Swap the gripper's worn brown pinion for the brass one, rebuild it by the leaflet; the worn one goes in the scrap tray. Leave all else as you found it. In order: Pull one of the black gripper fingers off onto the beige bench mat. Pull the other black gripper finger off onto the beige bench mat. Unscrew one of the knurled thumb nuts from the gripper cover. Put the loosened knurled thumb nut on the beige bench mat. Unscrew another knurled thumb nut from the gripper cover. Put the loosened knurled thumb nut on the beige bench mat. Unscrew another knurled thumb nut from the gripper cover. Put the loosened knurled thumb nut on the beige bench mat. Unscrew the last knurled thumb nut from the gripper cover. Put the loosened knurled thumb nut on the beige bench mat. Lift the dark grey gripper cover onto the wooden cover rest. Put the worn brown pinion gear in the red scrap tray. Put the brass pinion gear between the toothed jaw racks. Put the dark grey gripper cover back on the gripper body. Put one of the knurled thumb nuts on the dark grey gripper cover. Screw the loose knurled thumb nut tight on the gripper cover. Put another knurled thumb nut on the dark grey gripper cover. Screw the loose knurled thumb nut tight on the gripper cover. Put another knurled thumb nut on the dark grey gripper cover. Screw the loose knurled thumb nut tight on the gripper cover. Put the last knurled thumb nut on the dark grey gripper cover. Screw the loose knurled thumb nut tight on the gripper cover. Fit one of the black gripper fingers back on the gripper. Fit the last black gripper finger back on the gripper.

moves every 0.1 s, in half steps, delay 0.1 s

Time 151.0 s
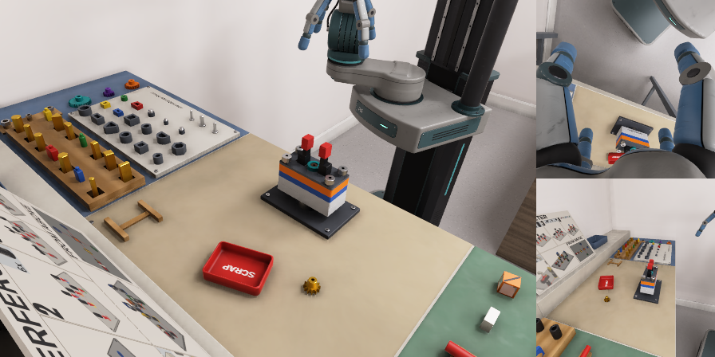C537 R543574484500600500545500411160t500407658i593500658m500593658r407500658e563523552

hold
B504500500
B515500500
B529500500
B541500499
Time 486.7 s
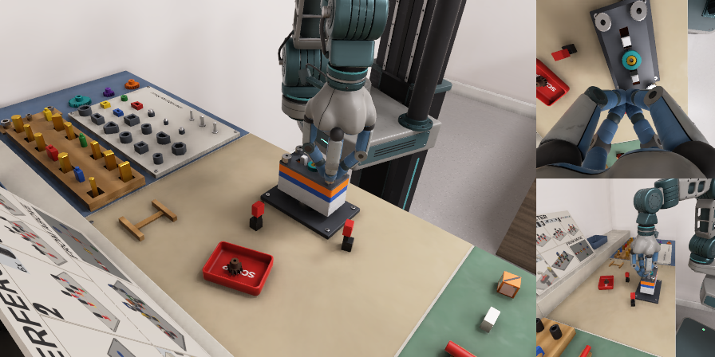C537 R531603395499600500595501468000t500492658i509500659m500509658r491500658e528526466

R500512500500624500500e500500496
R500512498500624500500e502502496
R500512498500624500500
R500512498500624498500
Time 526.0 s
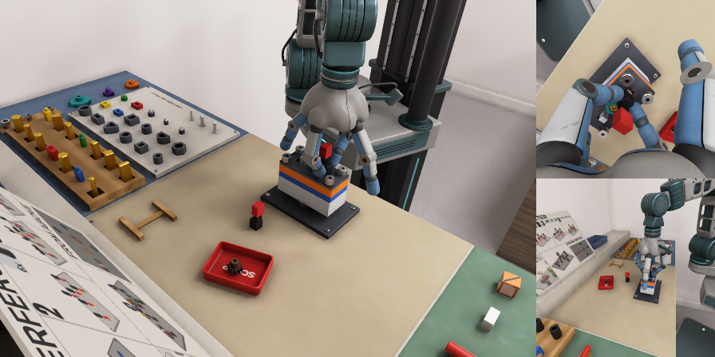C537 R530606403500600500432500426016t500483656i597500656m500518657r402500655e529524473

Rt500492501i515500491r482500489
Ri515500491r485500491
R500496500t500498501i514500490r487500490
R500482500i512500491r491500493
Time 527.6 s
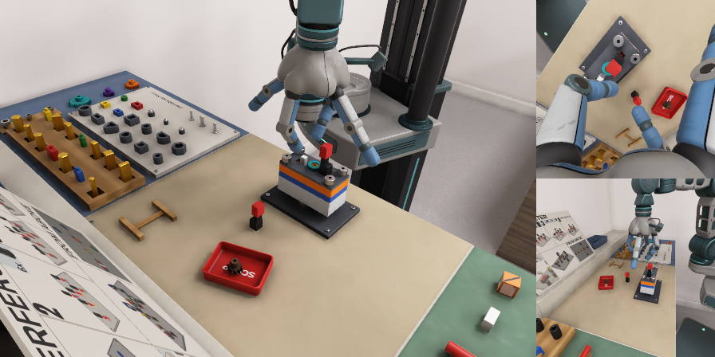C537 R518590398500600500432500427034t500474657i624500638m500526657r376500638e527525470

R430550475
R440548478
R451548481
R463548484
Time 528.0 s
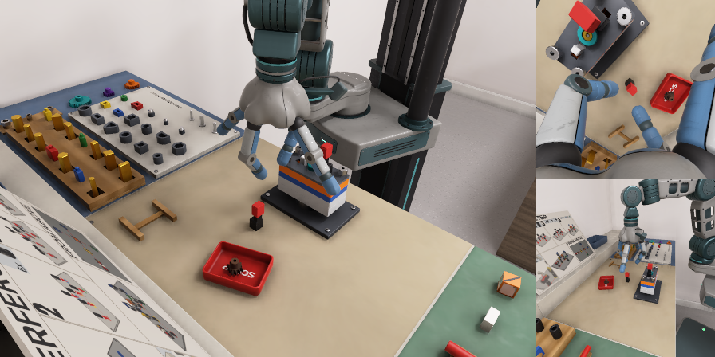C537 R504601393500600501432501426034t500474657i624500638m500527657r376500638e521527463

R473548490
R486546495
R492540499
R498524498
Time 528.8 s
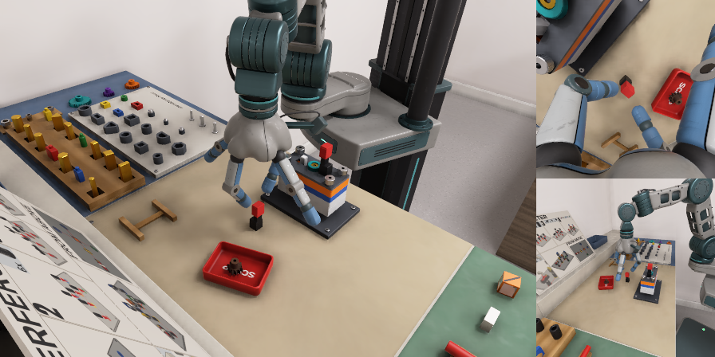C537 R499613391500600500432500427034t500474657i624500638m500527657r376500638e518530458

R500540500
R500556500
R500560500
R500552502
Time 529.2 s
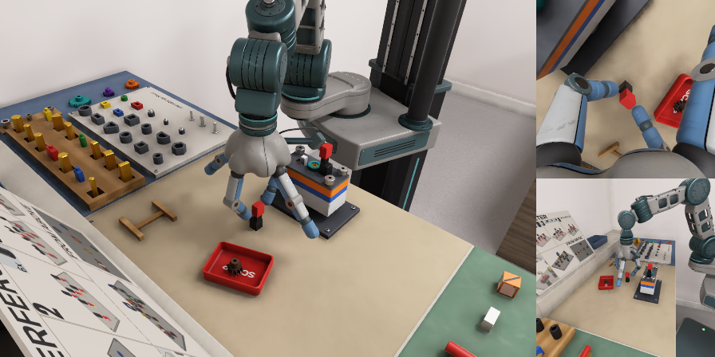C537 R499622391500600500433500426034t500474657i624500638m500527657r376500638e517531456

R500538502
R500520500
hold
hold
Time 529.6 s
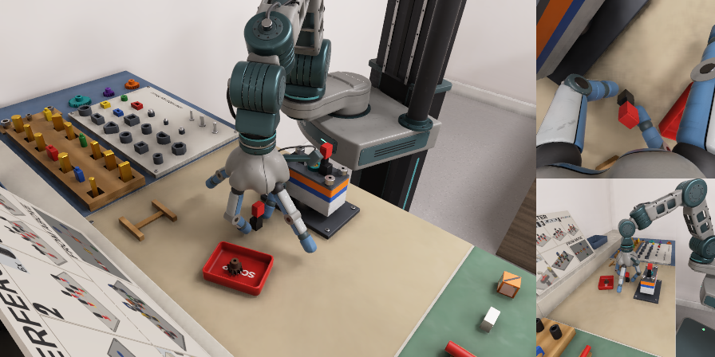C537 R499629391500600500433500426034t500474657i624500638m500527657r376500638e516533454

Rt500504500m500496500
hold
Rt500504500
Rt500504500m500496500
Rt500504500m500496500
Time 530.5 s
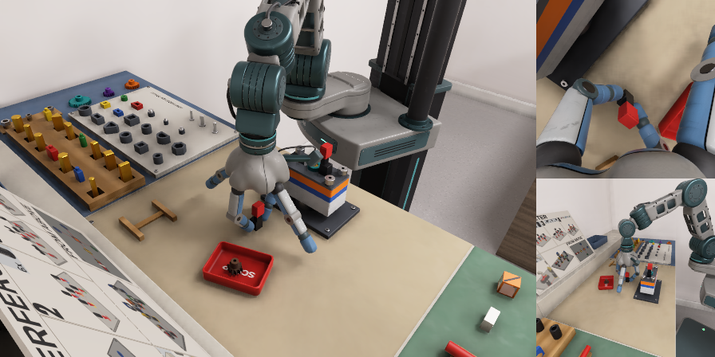C537 R499629391500600500433500426017t500482657i624500638m500519657r376500638e516533454

Rt500501500m500499500
Rt500505497i499500501m500492496r501500501
Rt500510494i495500504m500484491r503500503
Rt500513492i493500506m500480488r506500505
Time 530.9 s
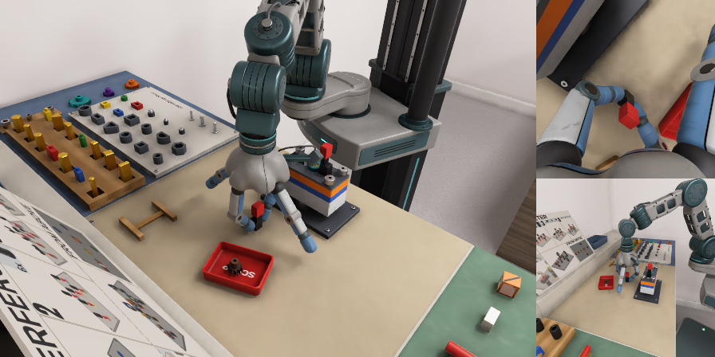C537 R499629391500600500433500426013t500485657i623500639m500517657r377500638e516533454

Rt500512493i493500506r507500505
Rt500512494i493500505m500480489r507500505
Ri493500505r507500505
Ri493500505r506500504
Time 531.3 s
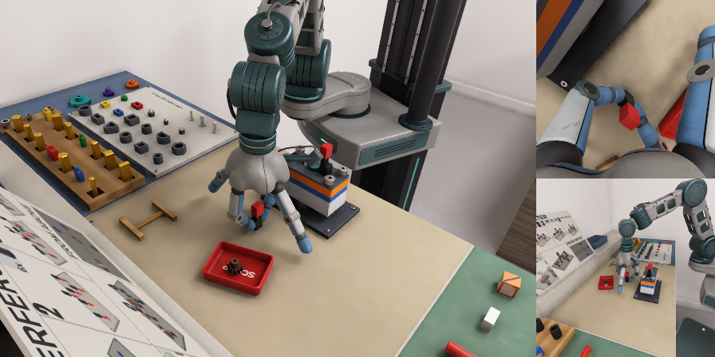C537 R499629391500600500433500426012t500485656i615500646m500516657r384500644e516533454

R500496500i493500505r506500504
R500482500i493500505r505500504
R502464502
R502450504r505500503
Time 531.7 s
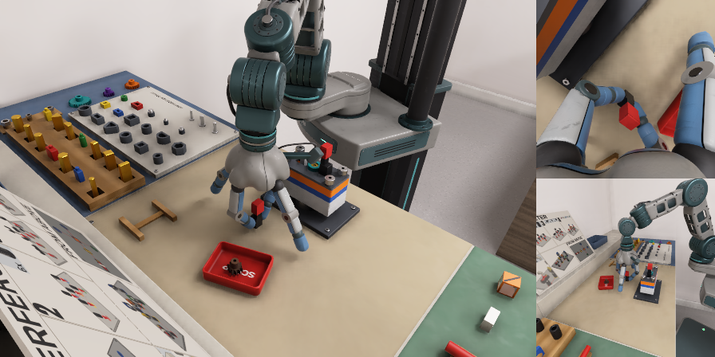C537 R499626391500600500433500426012t500485656i607500652m500516657r391500649e516533454

R504444504i501500499r507500504
R506446506r507500504
R511450511
R515454517i498500501r505500503
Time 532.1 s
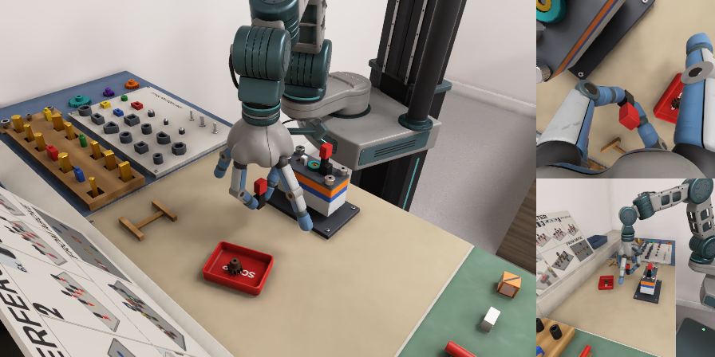C537 R500615392500600500433500426012t500485656i606500652m500516657r398500653e518530458

R521458519i496500502r504500502
R526462522
R530464528i496500502r502500501
R536466534i496500502
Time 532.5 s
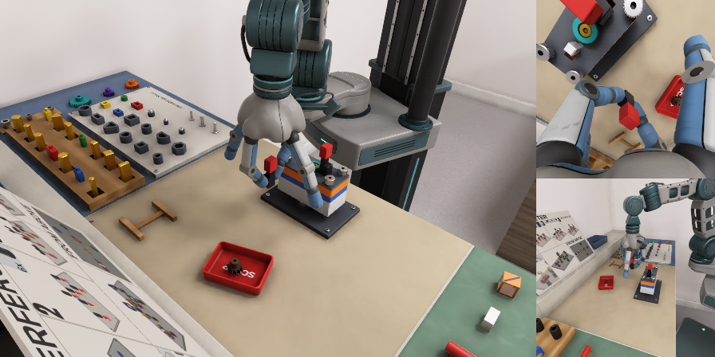C537 R504607396500600500433500426012t500485656i603500653m500516657r402500655e521527464

R543468541
R551468547i497500501
R554470551
R547478543i498500501
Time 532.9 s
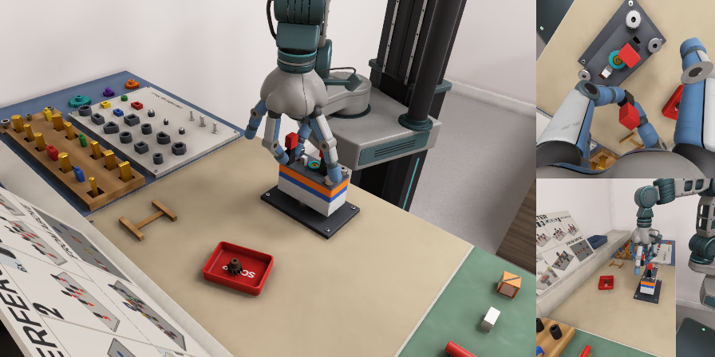C537 R515599405500600500433499426012t500485656i599500655m500516657r403500656e524524475

R536490534
R521506519
R509516507
R502514502
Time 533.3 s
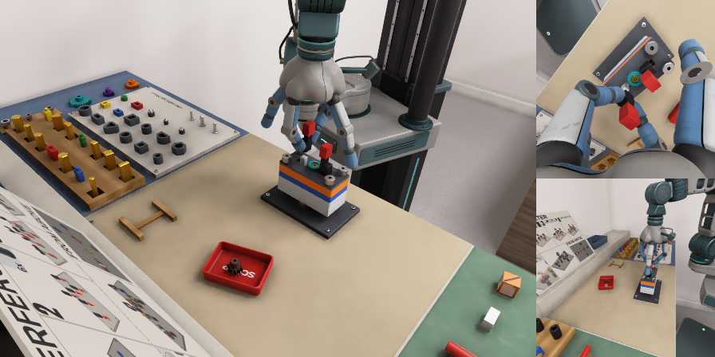C537 R521598411500600500433499426012t500485656i598500656m500516657r403500656e527523483

hold
hold
hold
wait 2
R500504500
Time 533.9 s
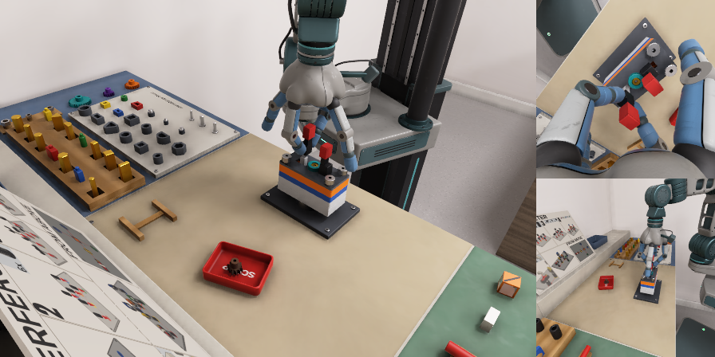C537 R521600411500600500433500426012t500485656i598500656m500516657r403500656e527523482

R500508500500502500500
R500510500e492500501
R500510500
R498510500
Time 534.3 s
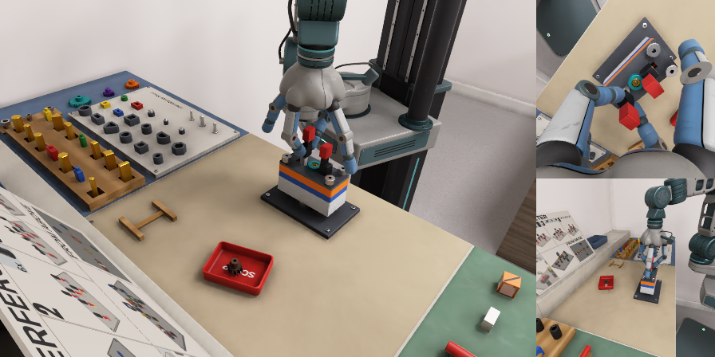C537 R521601411500600500432500426012t500485656i598500656m500516657r403500656e526523482

R500510500
R500510500
R500510502
R500510500
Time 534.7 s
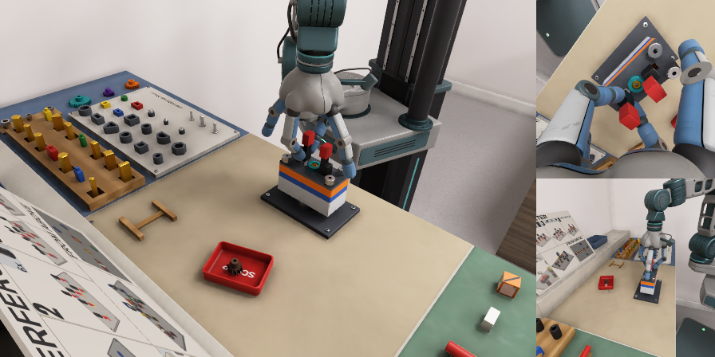C537 R521603411500600500432500427012t500485656i598500656m500516657r403500656e525523482

R500508500
hold
hold
hold
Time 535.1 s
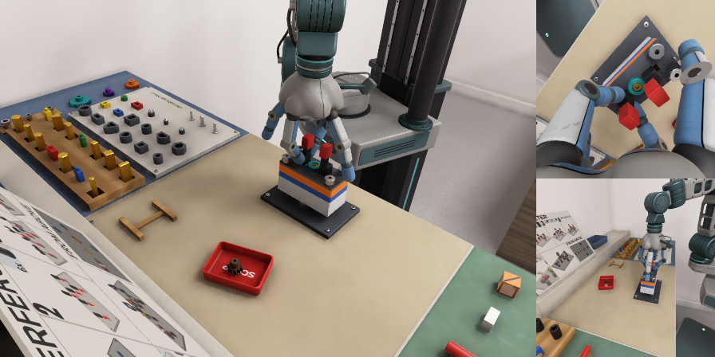C537 R521605411500600500432500427012t500485656i598500656m500516657r403500656e525523481

R500504500t500519489i502500499m500469479r498500499
R500508500t500526483m500460468
R500510500t500527482i501500499m500459467r499500500
R500510500i499500500
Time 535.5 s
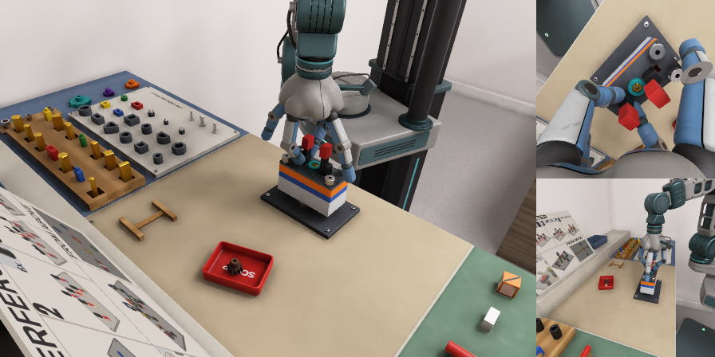C537 R521605411500600500432500427010t500486656i599500655m500515656r401500655e525523481

R500512500r501500500
R500516500r501500500
R500516500
R500516500
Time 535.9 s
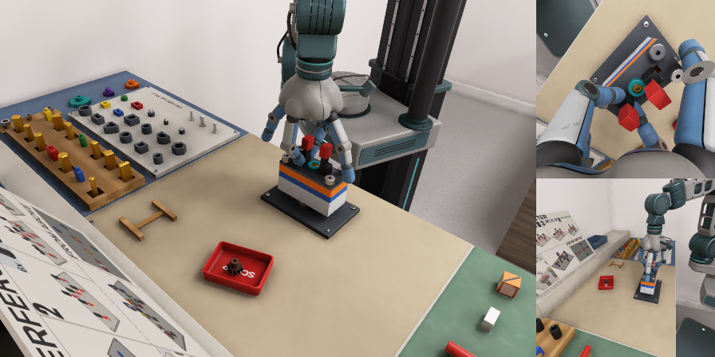C537 R521606411500600500432500427010t500486656i598500655m500515656r402500656e525523481

R500510500
R500502500
R500496500
R500492500
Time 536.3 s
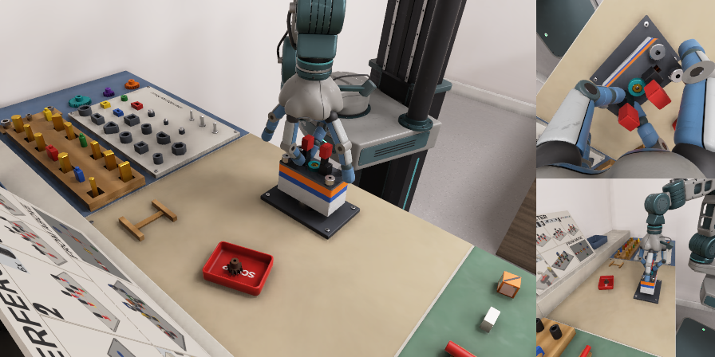C537 R521606411500600500432500427010t500486656i598500656m500515656r402500656e525523481

hold
R500494500
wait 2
R500498500
R500500500t500521487m500468478
R500500500t500508496m500488494
Rt500499500m500501500
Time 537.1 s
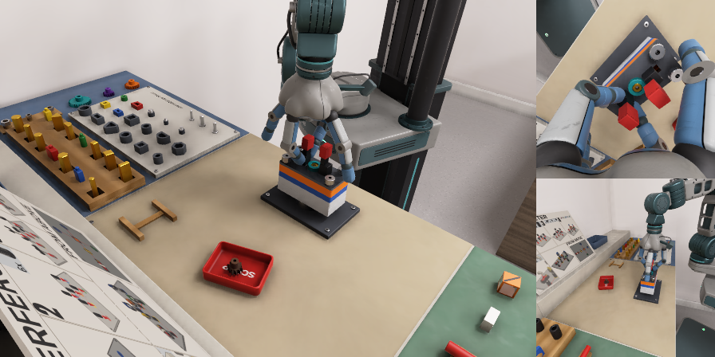C537 R521605411500600500432500427010t500486656i598500656m500515656r402500656e525523481

Rt500497500m500503500
Rt500495500m500504500
Rt500490500i512500493m500509499r488500493
Rt500491501i515500492m500508500r482500489
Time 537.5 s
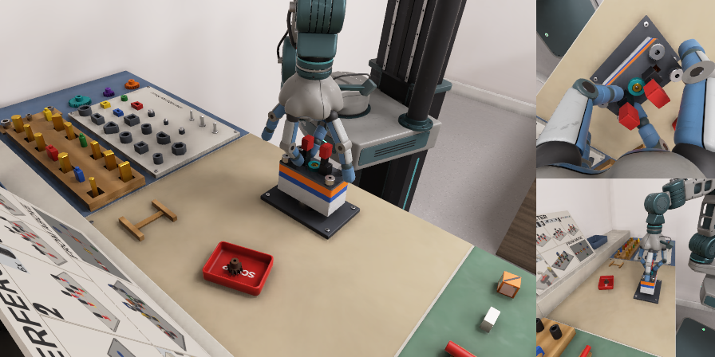C537 R521605411500600500432500427018t500482656i598500656m500519657r402500656e525523481

Rt500495501i519500488m500505501
R500498502i515500490r489500492
R500482502i511500491r492500494
R500462500i507500494r494500496
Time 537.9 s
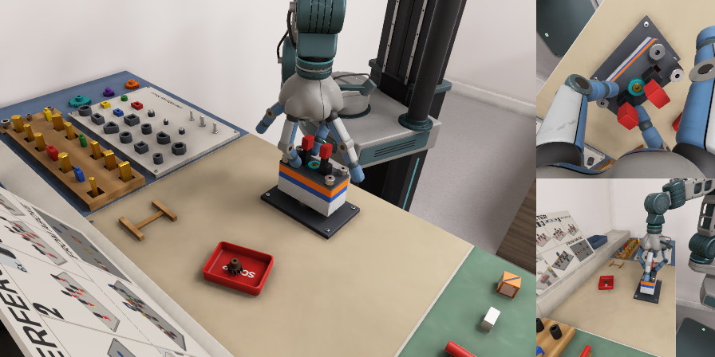C537 R521605411500600500432500427033t500474657i617500644m500526657r385500645e525523481

R500444500r496500497
R500434500t500494500i502500498m500506500r496500496
R502440502t500482500m500518500
R508450503t500478500m500522500r497500498
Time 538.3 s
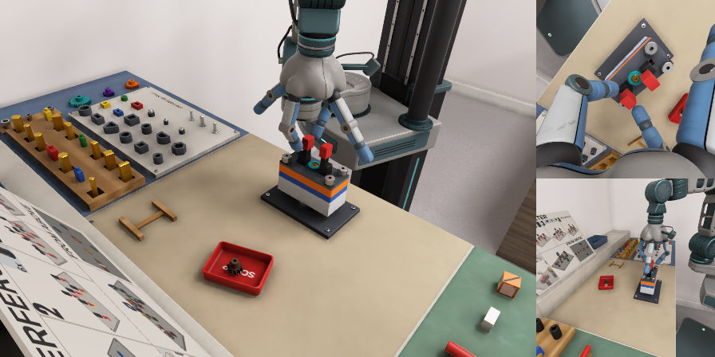C537 R521595411500600500432500427035t500473657i623500639m500527658r379500640e526523483

R521450509r499500500
R533444516r499500500
R548434523
R552430525
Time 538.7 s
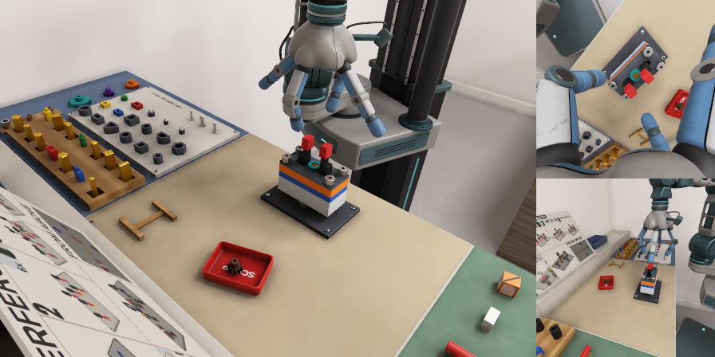C537 R525583413500600500432500427078t500451657i624500638m500548658r376500638e527523485

R546438523
R535454518
R521474511
hold
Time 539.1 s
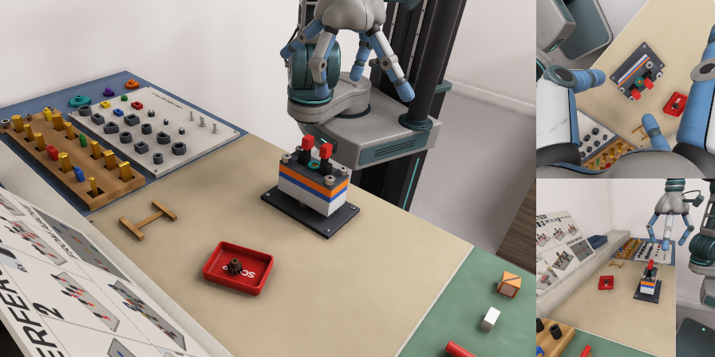C537 R535570418500600499432499427079t500451657i624500638m500549658r376500638e530523488

hold
hold
hold
hold
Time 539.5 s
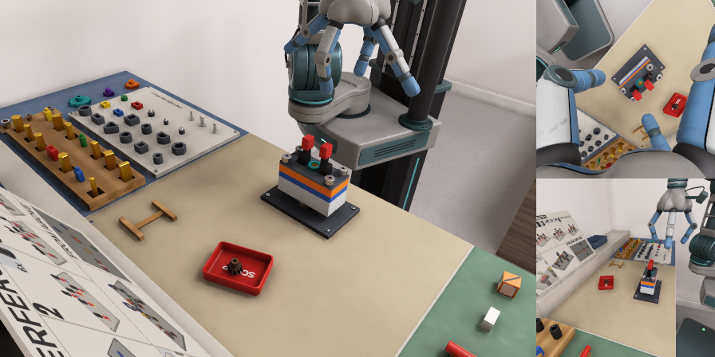C537 R536569418500600500432500427079t500451657i624500638m500549658r376500638e530523488

hold
hold
hold
hold
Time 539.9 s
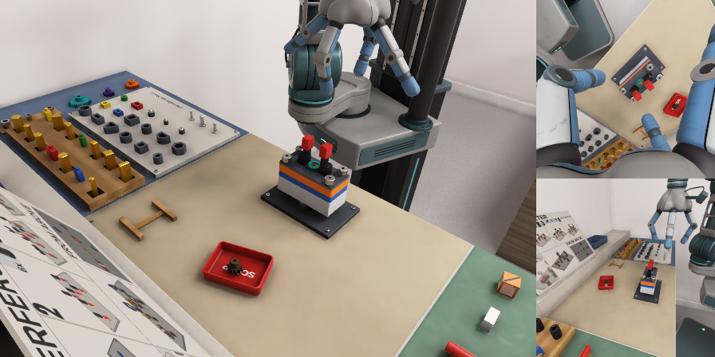C537 R536569418500600500432500427079t500451657i624500638m500549658r376500638e530523488

hold
hold
hold
hold
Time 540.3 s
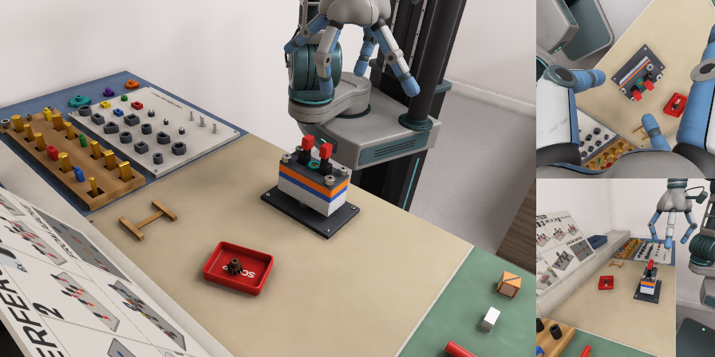C537 R536569418500600500432500427079t500451657i624500638m500549658r376500638e530523488

done
